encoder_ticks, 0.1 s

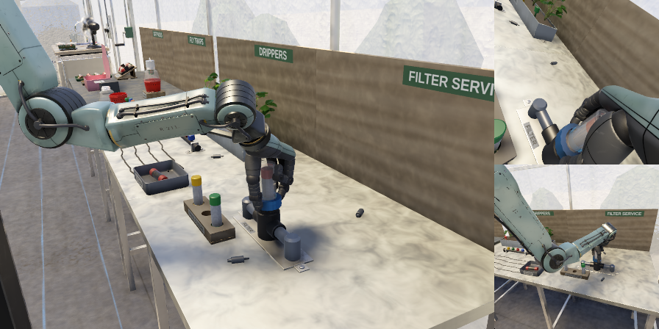R joints -10 16 82 32 -81 -61, 586 211 103, -1 0 -100, 32 95 -1, 51, tips 20 21 149, 31 90 150, 8 90 150, -14 52 67. Torso joints 832. Base. Camera 810 -627 500, -29 89 -35, 96 29 -5
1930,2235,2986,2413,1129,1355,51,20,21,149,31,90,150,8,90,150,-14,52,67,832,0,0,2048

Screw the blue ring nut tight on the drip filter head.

1904,2177,3065,2323,1225,1569,36,21,43,145,30,79,148,8,79,147,-14,51,67,832,0,0,2048
